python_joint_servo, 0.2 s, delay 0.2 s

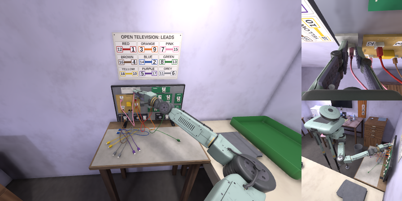R joints 65 87 -79 105 123 -9 60, 879 54 302, 72 69 7, 2 8 -100, 16. Torso joints 606. Base. Head -3 27. Camera 247 -5 566, 89 -5 -45, -5 -100 0
arm.servo_j([1.142, 1.522, -1.379, 1.833, 2.153, -0.150, 1.045])
arm.gripper.move(0.016)
torso.move(0.606)
base.move(0.000, 0.000, 0.000)
head.move(-0.054, 0.470)

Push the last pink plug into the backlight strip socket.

arm.servo_j([1.151, 1.521, -1.377, 1.841, 2.153, -0.151, 1.046])
arm.gripper.move(0.045)
